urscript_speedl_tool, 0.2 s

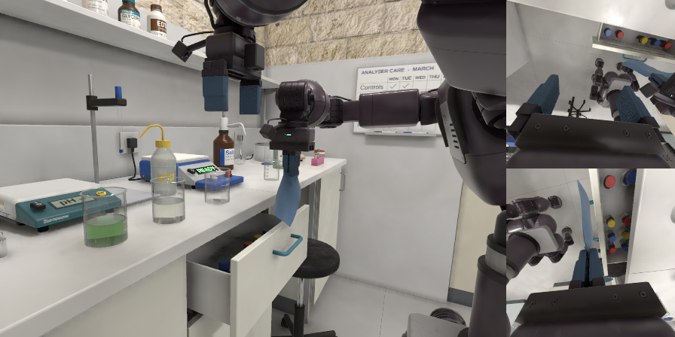R 94 103 667, 0 100 0, -88 0 48, 3. L -33 -34 485, 0 100 0, 47 0 88, 94. Camera 400, 0 15 99, 100 -2 0

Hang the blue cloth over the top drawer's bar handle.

speedl(in_tool([-0.007, 0.020, 0.080, -0.35, -0.03, 0.00]), a=5) # right
rq_move(242) # right
speedl(in_tool([0.000, 0.000, 0.000, 0.00, 0.00, 0.00]), a=5) # left
rq_move(0) # left
